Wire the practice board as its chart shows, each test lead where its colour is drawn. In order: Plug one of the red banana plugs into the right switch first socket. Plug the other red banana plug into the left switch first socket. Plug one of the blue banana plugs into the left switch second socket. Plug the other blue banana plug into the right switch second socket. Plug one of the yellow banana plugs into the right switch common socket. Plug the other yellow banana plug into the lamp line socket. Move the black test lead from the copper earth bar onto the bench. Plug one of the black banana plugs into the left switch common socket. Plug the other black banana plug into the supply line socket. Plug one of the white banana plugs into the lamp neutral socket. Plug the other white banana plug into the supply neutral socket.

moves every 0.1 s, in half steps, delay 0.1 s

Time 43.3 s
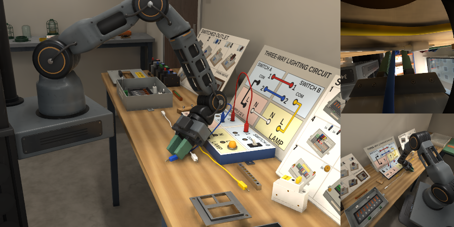C520 R503621482443564449567500426023e486518508

hold
hold
R500506500500498500477
hold
hold
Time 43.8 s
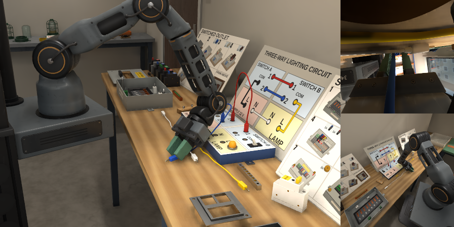C520 R503622482443564448567500426022e486519508

hold
hold
R497506500
hold
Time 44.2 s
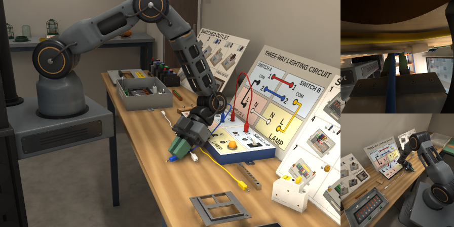C520 R503622482444564448568500426011e486519509

hold
R501492502503500497500
R505478503506500495500
R516468510514500486500
R528466518522498477500
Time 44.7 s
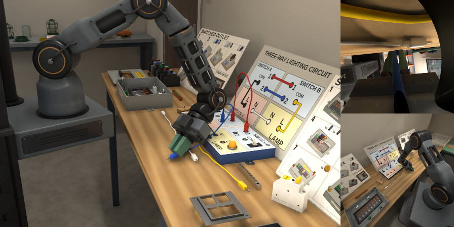C520 R504619482446567450568500427011e485517508

R540468524530498467500
R546472527535498463500
R547474529538496461500
R550476529539496460500
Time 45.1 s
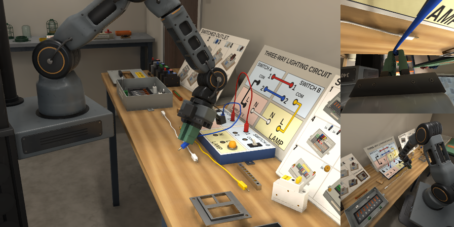C520 R512612487465587466569500428011e477506507

R551478530539496460500
R554480531539496462500
R557480531539496462500
R558482532541496461500
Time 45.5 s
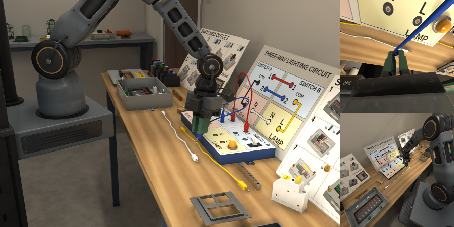C520 R523608494492599493572501431011e469498504

R561484533541498461500
R562486534541500461500
R562488534541500461500
R562490534539500462500
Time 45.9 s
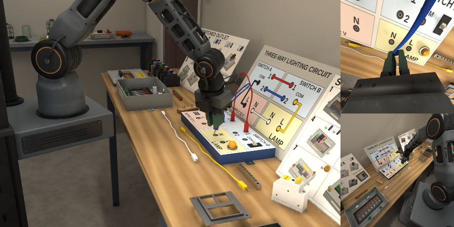C520 R536604501520595522573500432011e467497501

R559494534537502467500
R555500535533502470500
R543508530523502478500
R529514523514502486500
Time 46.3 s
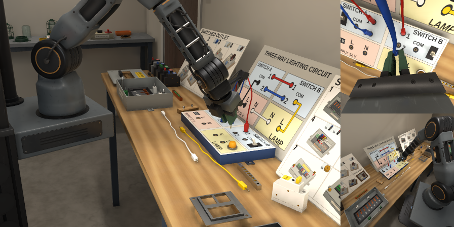C520 R548603508541580543573500431011e471500498

R514514514
R505510506
R503506503
R501504502
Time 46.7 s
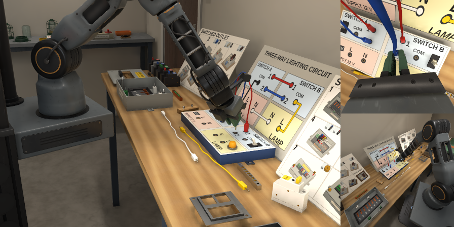C520 R551606510544577546572500431011e474504498

hold
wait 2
R498502501
R498506501
R498510501
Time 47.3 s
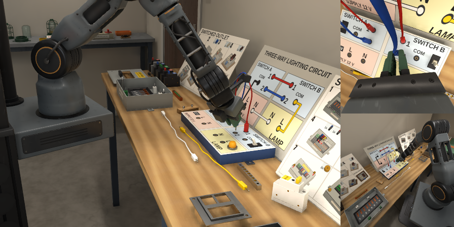C520 R551606510544577546572500431011e475504498

R498512501
R498512501
R500510500
R500510500
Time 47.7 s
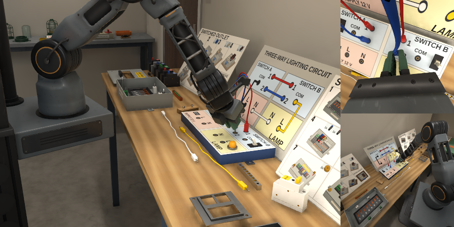C520 R551609511545577546572500431011e476505498

R500512500
R498512501
R498512501
R500514500
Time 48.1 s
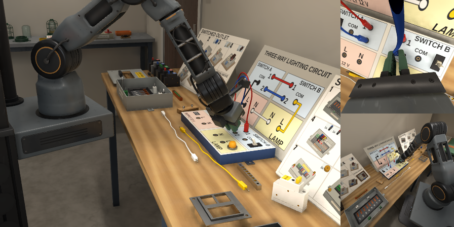C520 R551611510545577546572500431011e477507498

R500514500
R498516501
R498518501
R498520501
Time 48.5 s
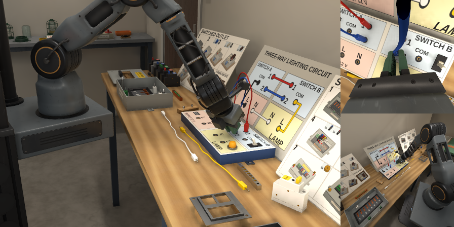C520 R551612510545576547572500431011e477508497

R498520501
R498522501
hold
R503502500500500500500
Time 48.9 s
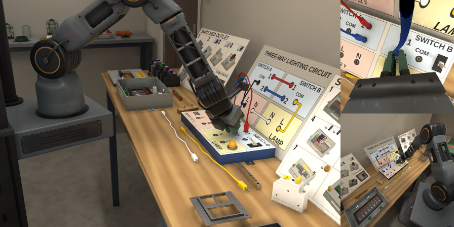C520 R551612510546575547572499431011e478508497

R500502500500500503500
hold
hold
hold
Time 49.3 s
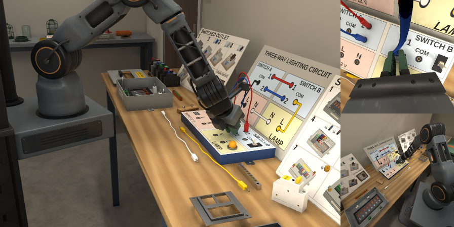C520 R551612510545576547572500431011e478508497

hold
R500502500498500501500
hold
R500502500498500501512
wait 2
